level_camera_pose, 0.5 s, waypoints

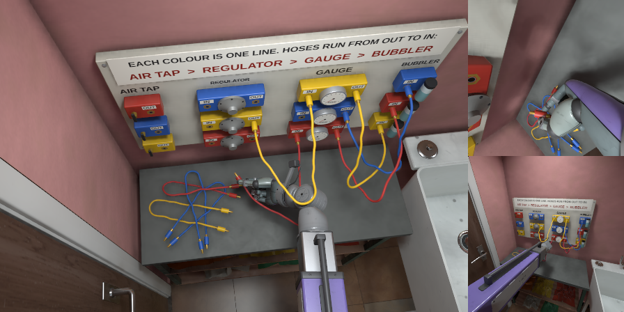R 25 1130 407, -97 14 19, 21 90 38, 0, tips 13 36 122, 16 61 122, 7 33 70, -8 28 64, -17 31 56. Base. Camera 1277, 0 92 40, 100 0 0
R506783352403514519521590538000t500500500i500500500m500500500r500500500l500500500 B500500500

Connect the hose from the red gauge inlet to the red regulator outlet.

R512765359415490551491600505000t503515495i502487496r500500499l501500501
